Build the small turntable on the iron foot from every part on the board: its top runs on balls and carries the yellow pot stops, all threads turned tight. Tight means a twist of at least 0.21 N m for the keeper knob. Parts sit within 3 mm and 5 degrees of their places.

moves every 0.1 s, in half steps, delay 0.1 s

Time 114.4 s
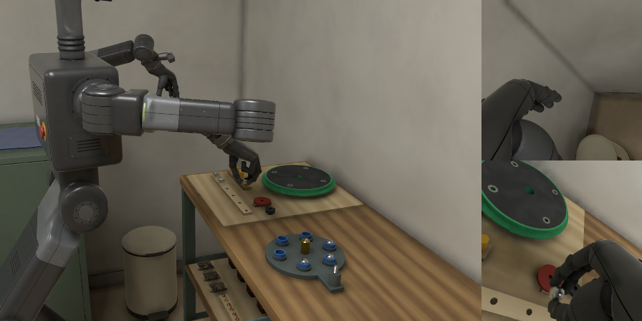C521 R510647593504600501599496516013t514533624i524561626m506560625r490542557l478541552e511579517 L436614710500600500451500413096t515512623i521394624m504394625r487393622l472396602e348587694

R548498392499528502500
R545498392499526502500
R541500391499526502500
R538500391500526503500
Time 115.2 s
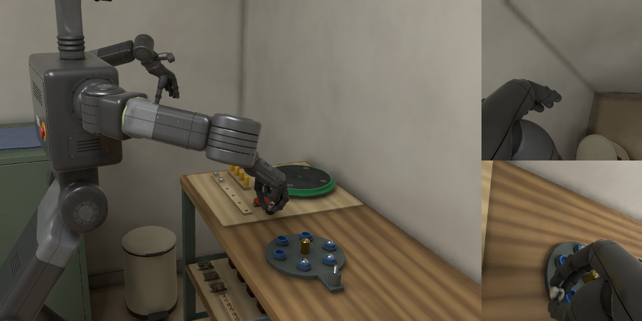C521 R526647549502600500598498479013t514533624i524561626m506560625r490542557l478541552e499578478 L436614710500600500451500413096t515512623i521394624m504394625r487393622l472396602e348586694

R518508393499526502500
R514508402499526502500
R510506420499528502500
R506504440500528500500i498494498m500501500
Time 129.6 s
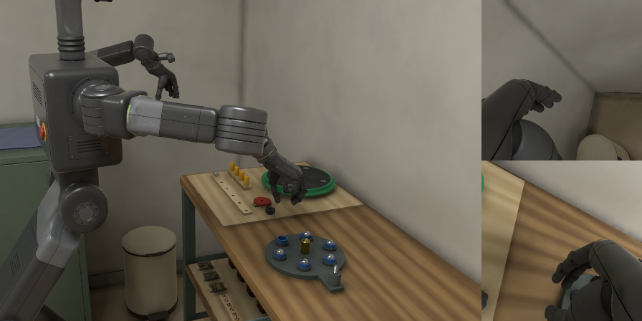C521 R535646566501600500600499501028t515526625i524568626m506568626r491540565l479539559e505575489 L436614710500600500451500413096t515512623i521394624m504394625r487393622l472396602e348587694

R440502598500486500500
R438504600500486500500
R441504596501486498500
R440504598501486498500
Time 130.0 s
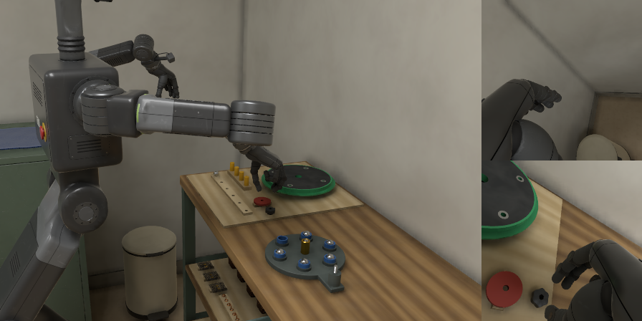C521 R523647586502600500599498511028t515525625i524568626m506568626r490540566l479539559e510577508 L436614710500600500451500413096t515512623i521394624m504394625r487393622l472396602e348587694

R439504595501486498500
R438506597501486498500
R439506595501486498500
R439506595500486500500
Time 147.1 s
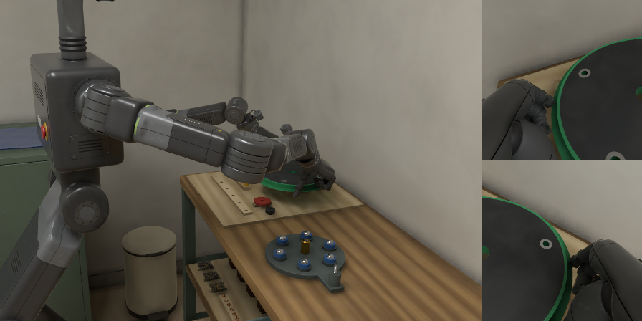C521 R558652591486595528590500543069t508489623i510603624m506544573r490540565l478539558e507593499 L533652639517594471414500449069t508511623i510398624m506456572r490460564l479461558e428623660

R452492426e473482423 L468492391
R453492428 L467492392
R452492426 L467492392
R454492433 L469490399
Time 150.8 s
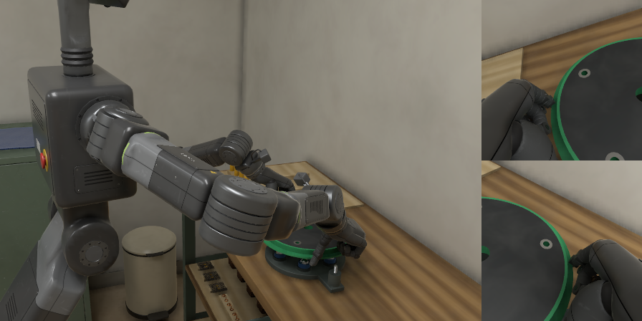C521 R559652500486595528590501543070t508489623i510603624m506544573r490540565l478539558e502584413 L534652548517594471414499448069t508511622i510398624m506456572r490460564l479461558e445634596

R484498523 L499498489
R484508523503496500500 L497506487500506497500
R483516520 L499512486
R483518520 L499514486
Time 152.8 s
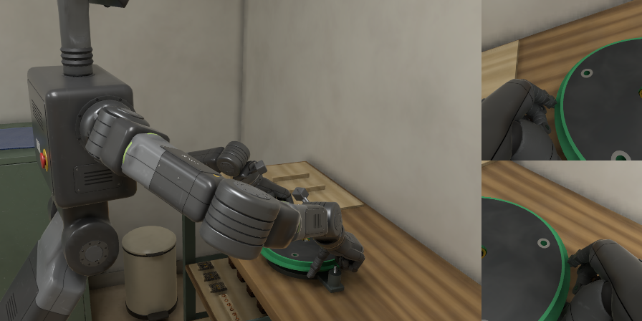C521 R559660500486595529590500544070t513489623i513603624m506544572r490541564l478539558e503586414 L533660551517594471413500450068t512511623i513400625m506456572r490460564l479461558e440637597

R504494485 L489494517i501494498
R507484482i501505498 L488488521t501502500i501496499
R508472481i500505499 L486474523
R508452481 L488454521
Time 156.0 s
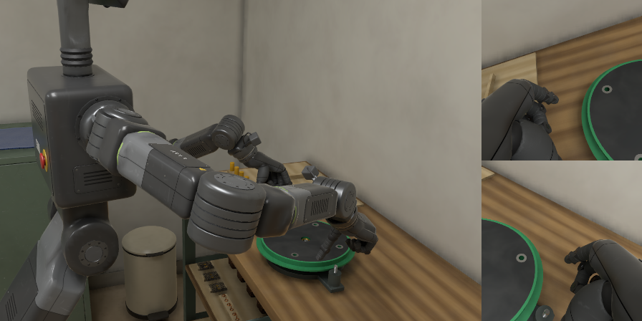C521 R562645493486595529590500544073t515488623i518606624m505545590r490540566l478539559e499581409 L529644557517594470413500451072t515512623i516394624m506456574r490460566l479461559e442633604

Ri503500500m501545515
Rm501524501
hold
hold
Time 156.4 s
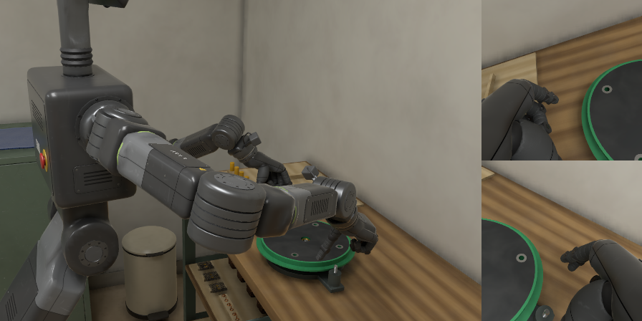C521 R562645493486595529590500544096t515488623i523604625m506602626r490540566l478539559e499581409 L529644557517594470413500451072t515512623i516394624m506456574r490460566l479461559e442633604

R497480503 L488492518502496501500
R496462507m500501500 L477486538505490504500
R491454526 L466480560506488505500
R484460551t500502501i500498500m500497500 L458476572506488505500
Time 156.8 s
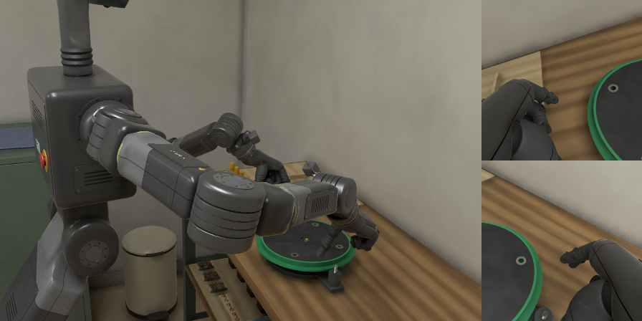C521 R562642494486595529590500544096t515488623i523603625m506606625r490540566l478539559e498581409 L527643561517595472414500448072t515512623i516394624m506456574r490460566l479461559e441633605

R478472580497498497500t500508501i500493500m500491500 L450472586505488507500e468488551
R475484599493496496500t500512501i501490500m500488500 L443470593505488507500e461484556
R473496608491494495500t500513501m500488500 L441470596505488507500e457484558
R471500611489494494500i500491499m500488500e559514570 L440470598505488507500
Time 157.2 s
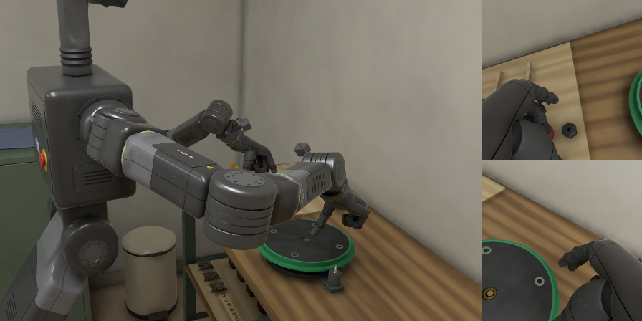C521 R559636507487595527589500546088t515494624i523595626m506598625r490540566l478539559e505582415 L518638577515596477419499441072t515512623i516394624m506456574r490460566l479461559e435631615

R470504608489494494500i500489500m500488500e559514580 L438470597506488505500
R470504608492496494500t500503498i500489500m500488500e555514587 L435470594506488505500
R469508607492496494500t500508499i500488500m500488500 L433472593505488507500
R469508607492496494500t500510500i500488500m500488500 L435470591505488507500
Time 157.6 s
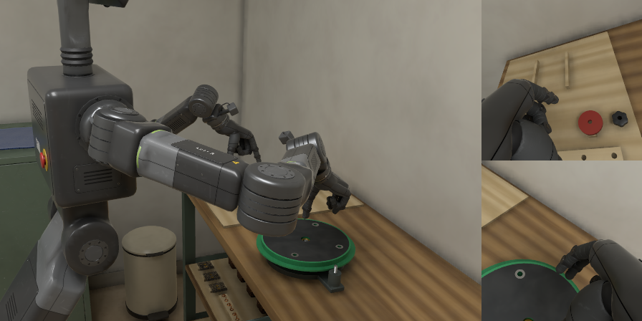C521 R554637529489597520587500549064t515504625i524582626m506583625r490540566l478539559e517585431 L506633597513597482425498434072t515512623i516394624m506456574r490460566l479461559e424628626

R469510607489494494500t500512500i500488500m500488500 L432472592505488507500
R470510608489494494500t500511500i500495500m500495500 L430472590506488505500
R470510605489494494500t500511500i500495500m500495500 L429472592506488505500e425466544
R470512605492496494500t500507500i500499500m501500500 L428472591506488505500e415444552
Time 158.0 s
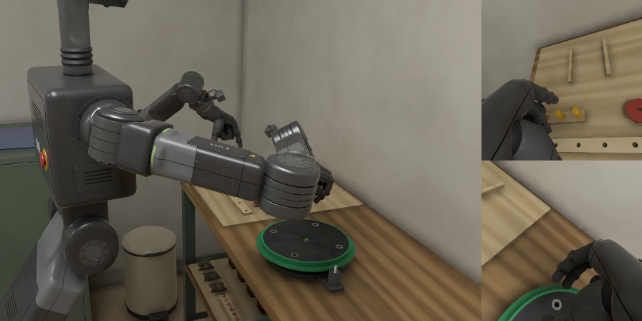C521 R548639551492599513585500552037t515517624i524569626m506569625r490540566l478539559e525588452 L493627616511598486430498428072t515512623i516394624m506456574r490460566l479461559e412623635

R471512604492496494500t500499500i500497500m500497500 L427474588505488507500e412440547
R471512604492496494500t500501500i500499500m500499500 L426472587505488507500e412446534
R473508592492494494500 L425474584505488507500e414454522
R477508577492494494500t500503500i500499500 L425474584506488505500
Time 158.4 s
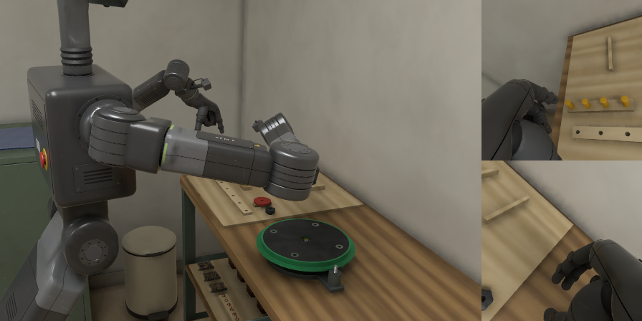C521 R543642572496600507584500555030t515522625i524566626m506566625r490540566l478539559e528590475 L478622634508599491437498423072t515512623i516394624m506456574r490460566l479461559e394613644

R483506558492496494500t500503500i500500499 L424474582506488505500
R488504542492496494500i500499500m500499500 L426474579506488505500
R493500521r500500499l501500499 L431478570506488505500
R498498506498498499500t500502500i500501500m501500500r500500501l501500500 L439480561505488507500
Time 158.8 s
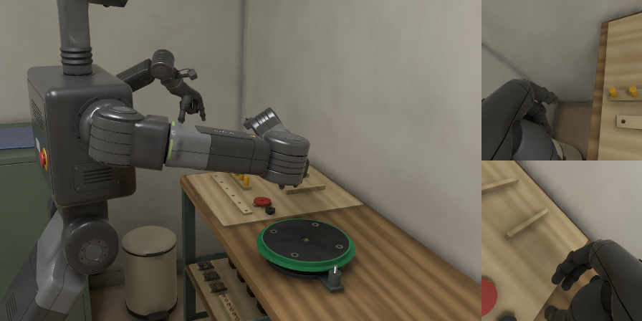C521 R540644585500600500582500558026t515525625i524566625m506566625r490540566l478539559e526590491 L463618652505600495444499417072t515512623i516394624m506456574r490460566l479461559e376602646

Ri500501500m500501500 L450484547506488508500
L464486537506488505500
L479492519505492504500
R500498497 L492494506
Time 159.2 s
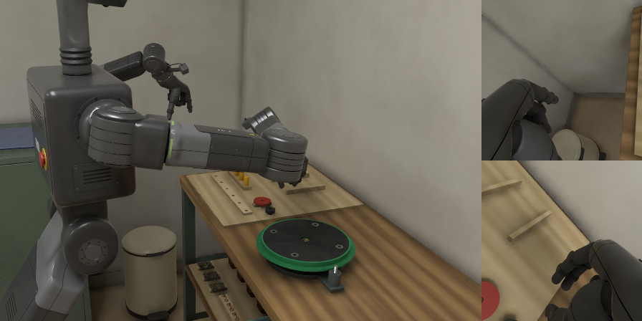C521 R540644586500600500581500558025t515527625i524567625m506567625r491540566l479539559e525590492 L453615663501600499451500413072t515512623i516394624m506456574r490460566l479461559e365593646

hold
hold
hold
hold
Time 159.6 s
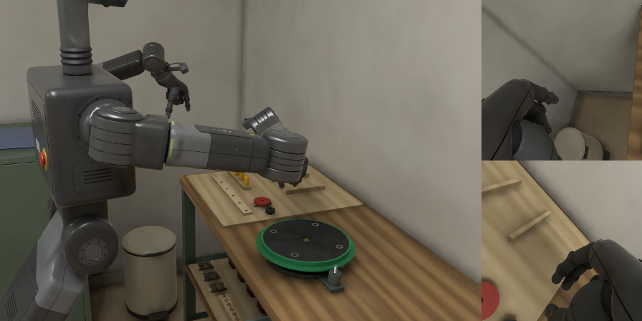C521 R540644586500600500581500558025t515527625i524567625m506567625r491540566l479539559e525590492 L452614664500600500452500412072t515512623i516394624m506456574r490460566l479461559e365592646

hold
R499498494 L501498493
R501498493
hold
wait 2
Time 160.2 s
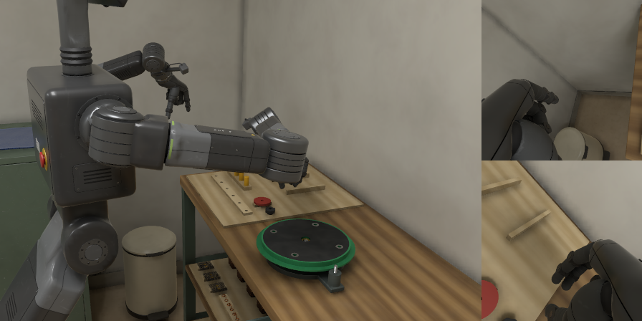C521 R540644586500600500581500558025t515527625i524567625m506567625r491540566l479539559e525590491 L452615664500600500452500412072t515512623i516394624m506456574r490460566l479461559e365592646

B500502500
B499508500
B498519500
B497531499
B496541499
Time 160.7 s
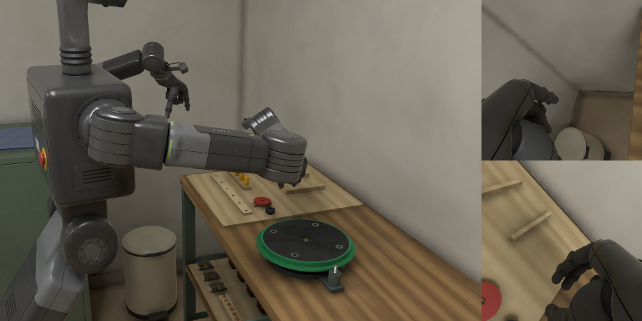C521 R538644587500600500581500558025t515527625i524567625m506567625r491540566l479539559e523590495 L451614665500600500452500412072t515512623i516394624m506456574r490460566l479461559e363592649

B495548499
B495553499
B495555499
B495554499
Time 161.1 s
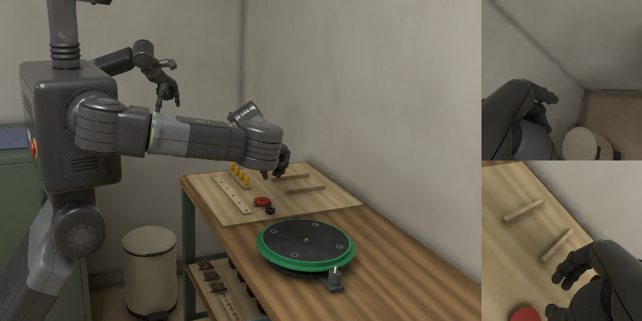C521 R527644604500600500581500558025t515527625i524567625m506567625r491540566l479539559e512590510 L439614683500600500452500412072t515512623i516394624m506456574r490460566l479461559e352592665

B495549499
B496544499
B497535500
B498525500
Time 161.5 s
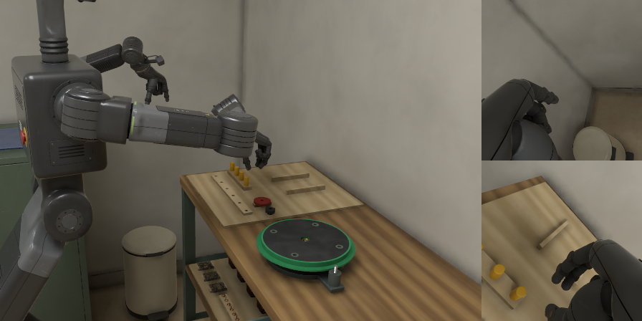C521 R515644622500600499581500558025t515527625i524567625m506567625r491540566l479539559e500590527 L428615701500600500451500413072t515512623i516394624m506456574r490460566l479461559e341592683

B498513500
hold
hold
hold
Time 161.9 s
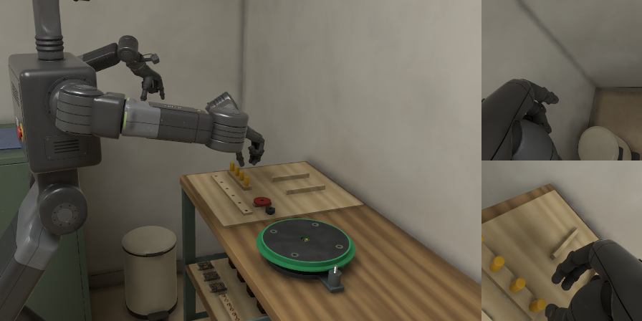C521 R511644628500600499582500558025t515527625i524567625m506567625r491540566l479539559e496590533 L424615706500600500451500413072t515512623i516394624m506456574r490460566l479461559e338592689

hold
hold
hold
hold
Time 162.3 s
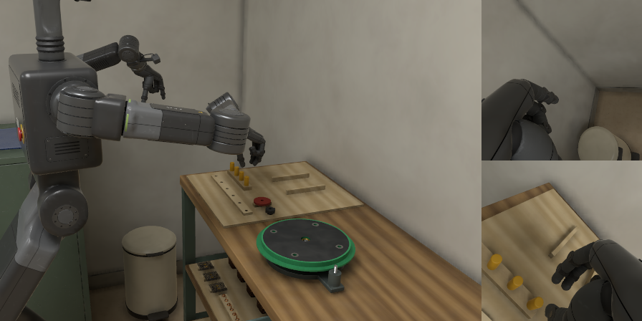C521 R511644627500600500582500558025t515527625i524567625m506567625r491540566l479539559e496590533 L424614706500600500451500413072t515512623i516394624m506456574r490460566l479461559e337592688

hold
hold
hold
hold
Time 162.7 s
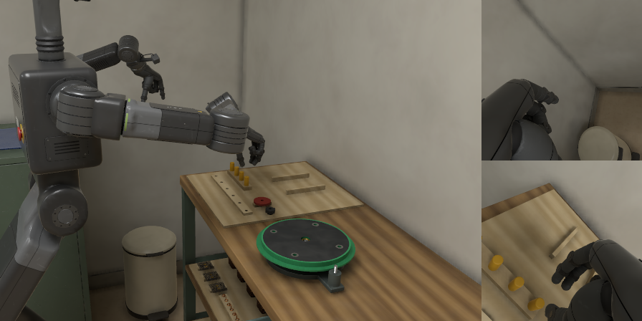C521 R511644627500600500582500558025t515527625i524567625m506567625r491540566l479539559e496590533 L424614706500600500451500413072t515512623i516394624m506456574r490460566l479461559e337592689

R497512497
R498526496
R498540493
R499544492
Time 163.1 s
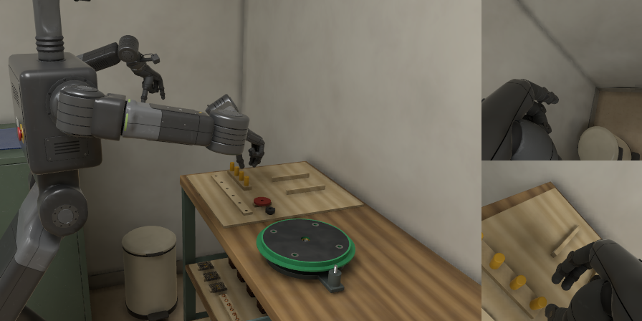C521 R511647627500600500581500558025t515527625i524567625m506567625r491540566l479539559e496591533 L424615706500600500451500413072t515512623i516394624m506456574r490460566l479461559e337592689

R498544493
R500540497t500503500i500497500m500497500
R498532499t500506500i500495500m500495500
R500524497i500495500m500495500
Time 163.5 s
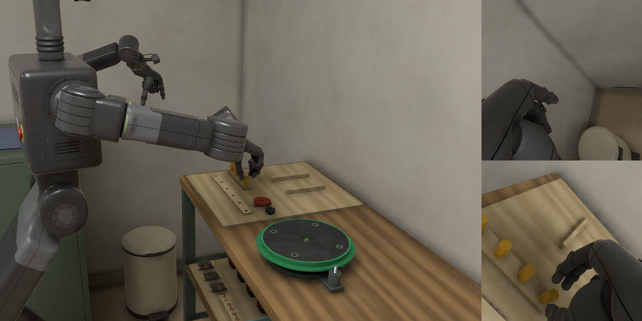C521 R511656626500600500582500558024t516528625i524566626m506566625r491540566l479539559e495596533 L424614706500600500451500413072t515512623i516394624m506456574r490460566l479461559e337592689

R498512496t499505500i500494500m500495500
Rt499505500i500494500m500495500
Rt500505500i500494500m500495500
Rt500500499i500499500m500495500
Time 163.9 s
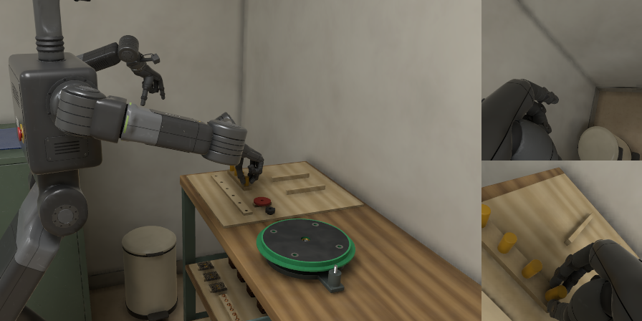C521 R511659626500600500581500558011t515533625i524560626m506559625r491540566l479539559e495597533 L424615706500600500451500413072t515512623i516394624m506456574r490460566l479461559e337592689

Ri499500499m500495500
Rt501505499i499496499m500499500
Rt501510498i499494499m500500499r500500498l500501499
R498488499t501509499r500500497l500500498
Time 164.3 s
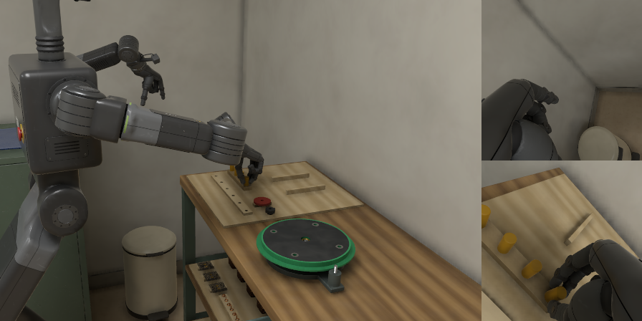C521 R511659626500600500582500558010t515533625i524559626m506555626r491540566l479539559e495597533 L424615706500600500451500413072t515512623i516394624m506456574r490460566l479461559e337592689

R500472497l500500497
R501448496t501506499i499494498m500498499r500500497
R503430490t501506498l500501498
R510420475500504500500
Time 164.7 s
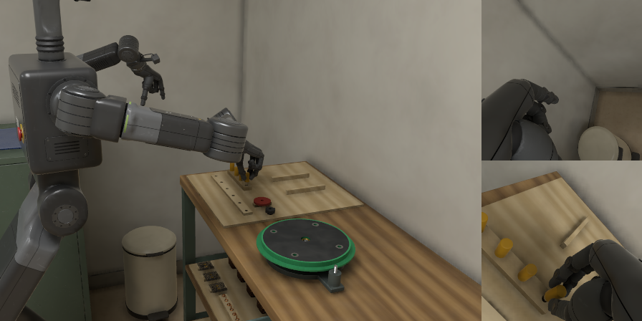C521 R511654626500600500582500558008t514535625i525559627m506557625r491540563l479539557e495595533 L424615706500600500451500413072t515512623i516394624m506456574r490460566l479461559e337592689

R522420451500512500500r499501498l500501499
R533434429500518500500
R544458412500520500500t502507498l500500499
R548480402499520502500t502508498i498494498m500498499
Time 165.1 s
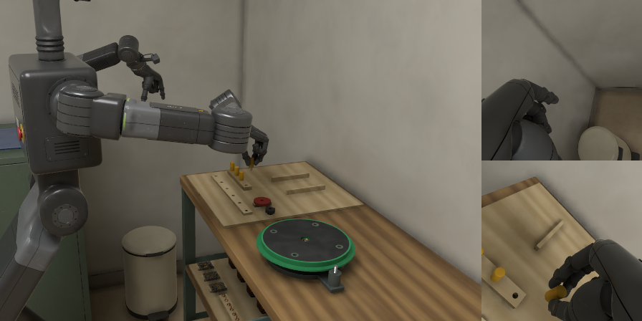C521 R515639618501600500585499552008t514534625i525558626m506556625r490541561l479540555e498587525 L424615706500600500451500413072t515512623i516394624m506456574r490460566l479461559e337592689

R551492397500520500500r500501499
R550496399500520500500
R550498399500522500500r500501499l501500499
R550496399500522500500
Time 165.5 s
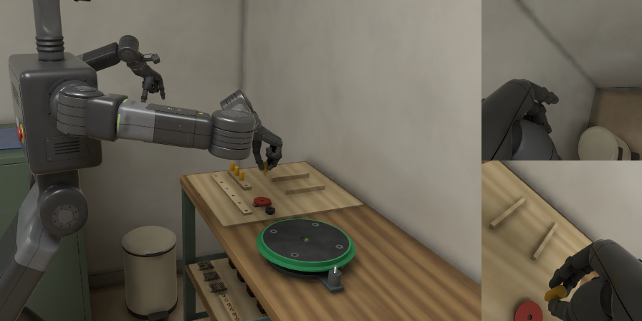C521 R525637598501600500592500540008t514535625i524559626m506556625r490542560l478540554e499585508 L424614706500600500451500413072t515512623i516394624m506456574r490460566l479461559e337592689

R549498397500520500500
R549500397500520500500
R550500399500520500500
R551500397500520500500
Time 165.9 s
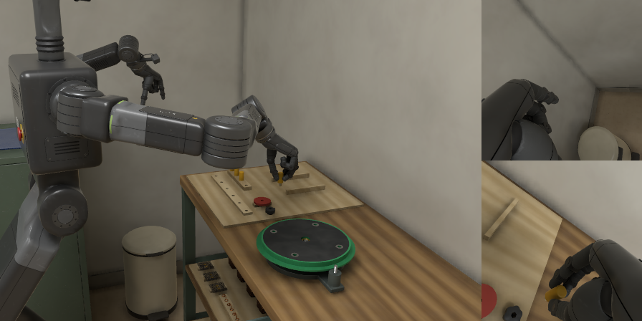C521 R535637578500600500597500526008t514535625i524559626m506556625r490542559l479540554e496584493 L424614706500600500451500413072t515512623i516394624m506456574r490460566l479461559e337592689

R551502397500520500500
R550502399499520502500
R550502399500520500500
R549504400500522500500
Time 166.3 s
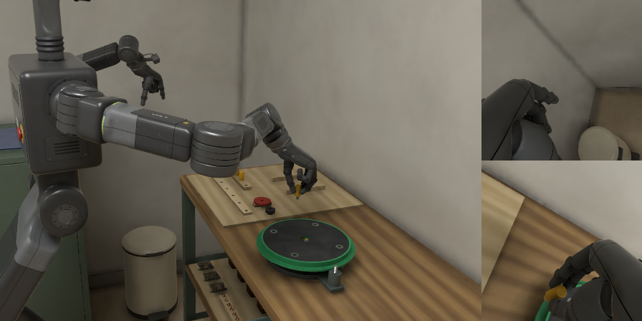C521 R545637557500600500599500512008t514535625i524559626m506556625r490542559l479540554e492583480 L424614706500600500451500413072t515512623i516394624m506456574r490460566l479461559e337592689

R550504399500522500500
R552504400500520500500
R550504402498520499500
R545504408498520499500
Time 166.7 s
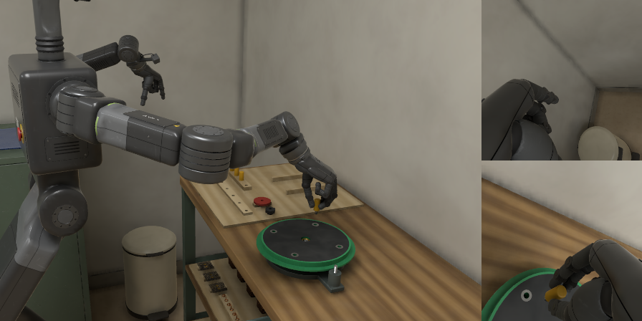C521 R555638537500600500600500497008t514535625i524559626m506556625r490542559l479540554e487583472 L424614706500600500451500413072t515512623i516394624m506456574r490460566l479461559e337592689

R540502417500520500500
R533502432500520500500
R525502451500522500500
R516500469498516499500
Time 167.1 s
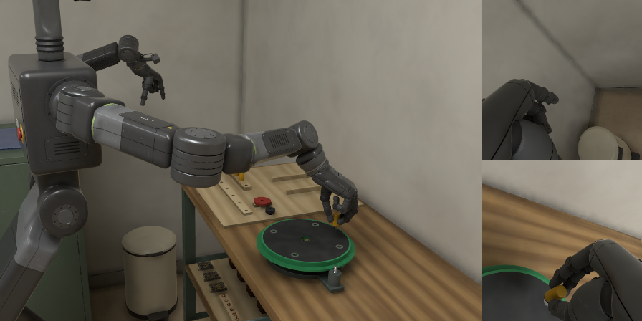C521 R564639520500600500599500483008t514535625i524559626m506556625r490542559l479540554e484583467 L424614705500600500451500413072t515512623i516394624m506456574r490460566l479461559e337592689

R506498487500508497500
R501498496
hold
hold
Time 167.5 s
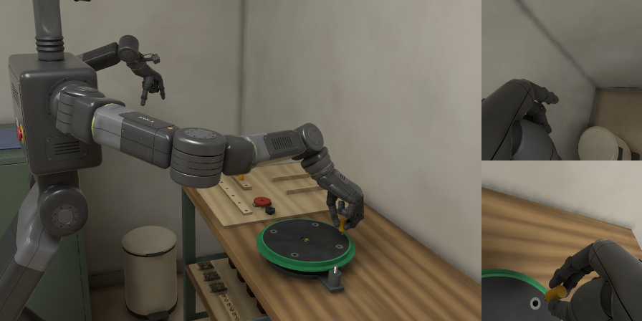C521 R566640516501600500597499476008t514535625i524559626m506556625r490542559l479540554e484583467 L424614706500600500451500413072t515512623i516394624m506456574r490460566l479461559e337592689

hold
R499498502
R499498504
hold
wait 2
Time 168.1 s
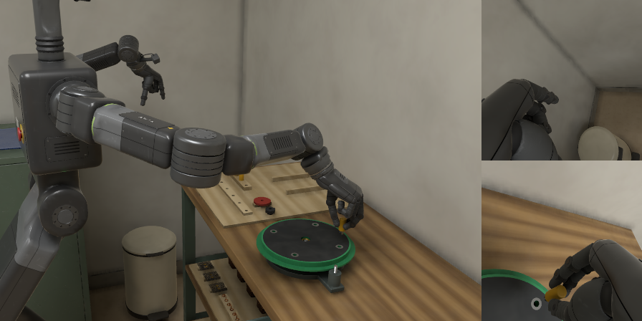C521 R566640517501600500597499476008t514535625i524559626m506556625r490542559l479540554e484583468 L424614705500600500451500413072t515512623i516394624m506456574r490460566l479461559e337592688

R498514499503500500500
R497530497
R495542496506500499500
R495544496
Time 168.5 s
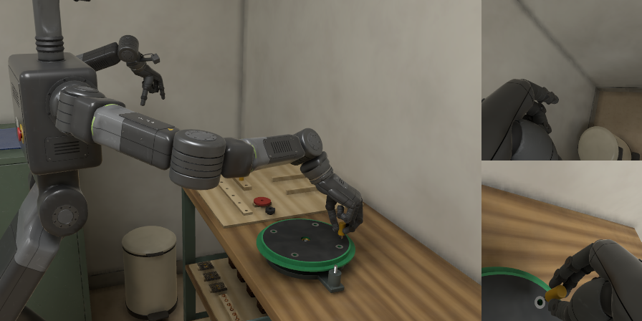C521 R566644516501600501597499476008t514535625i524559626m506556625r490542559l479540554e484584467 L424614706500600500451500413072t515512623i516394624m506456574r490460566l479461559e337592688

R497536497504500498500
R498526499501500498500
R500512500
hold
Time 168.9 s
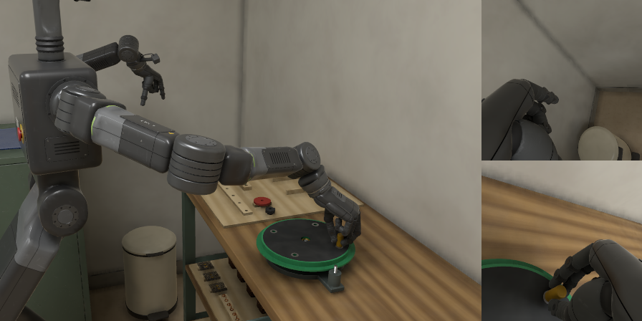C521 R565651516502600503597499476008t514535625i524559626m506556625r490542559l479540554e483586467 L424614705500600500451500413072t515512623i516394624m506456574r490460566l479461559e337592688

hold
hold
hold
R500500500t501505499i500496499m500499500
Rt500501500i500499500m500499500
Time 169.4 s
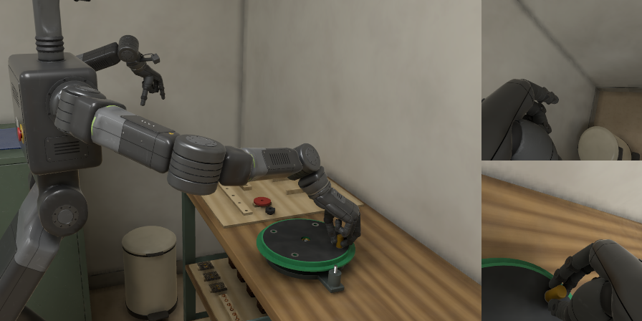C521 R565651516502600503597499476008t514535625i524559626m506556625r490542559l479540554e484586467 L424614705500600500451500413072t515512623i516394624m506456574r490460566l479461559e337592689

Rt500499500i500501500m500501500
Rt500498500i499502500m500502500
Rt500498500i499502500m500503500
R500496500t500497500i500503500m500503500
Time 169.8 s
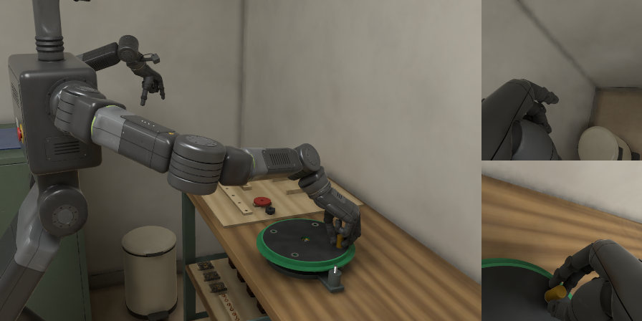C521 R565651516502600503597499476011t514533625i524560627m506557625r490542559l479540554e484586467 L424614706500600500451500413072t515512623i516394624m506456574r490460566l479461559e337592689

R499480502t501495500i500506499m500507500r500500502l500500502
R495460506t501497499i500505499l500499504
R487454525i500502499r500500503
R474462551
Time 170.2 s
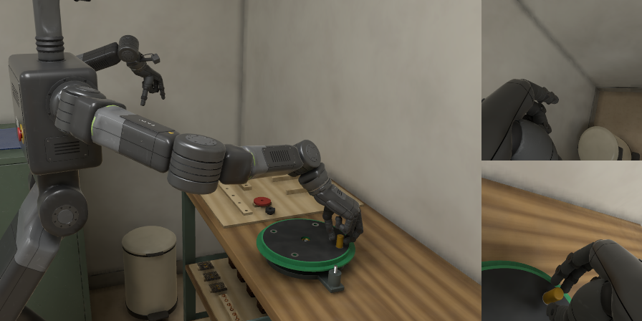C521 R565648517502600503597499476021t515529625i524565626m506564625r490542561l479540556e483585467 L424614705500600500451500413072t515512623i516394624m506456574r490460566l479461559e337592689

R462476577500492500500t500499500i500501500m500502500r500500502l500500502
R453488594499484502500r500500502e520496529
R450496601497478500500i500501500
R450496604498478499500r500499501l501500501
